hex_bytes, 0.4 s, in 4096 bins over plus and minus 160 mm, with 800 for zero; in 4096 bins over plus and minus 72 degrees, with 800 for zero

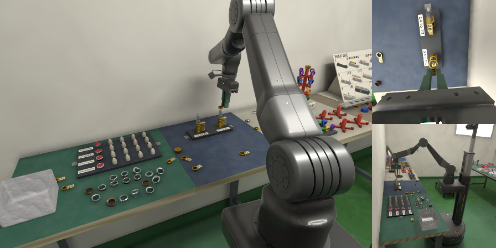R 174 428 1004, -8 100 -3, -39 0 92, 13. Base. Camera 1358, -2 47 88, 100 3 0

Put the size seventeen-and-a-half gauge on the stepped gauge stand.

7C9802A1A800800800FF2800800800
